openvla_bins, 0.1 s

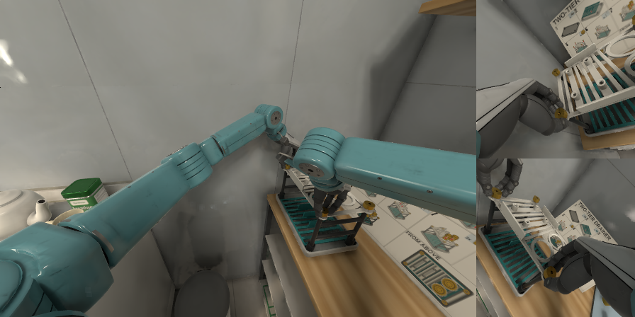R 225 133 415, 0 87 49, 90 -21 38, 21, tips 14 28 125, 24 64 126, 6 64 126. L 190 21 614, 0 87 49, -88 23 -42, 21, tips 17 -28 125, 25 -64 126, 6 -64 125. Base. Head 34 29. Camera 507, 0 -87 -49

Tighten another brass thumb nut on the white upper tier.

128 128 128 128 97 110 82 129 124 127 128 132 127 128 132 127 128 128 128 128 98 111 80 127 131 127 127 123 127 128 123 127 128 128 128 128 128
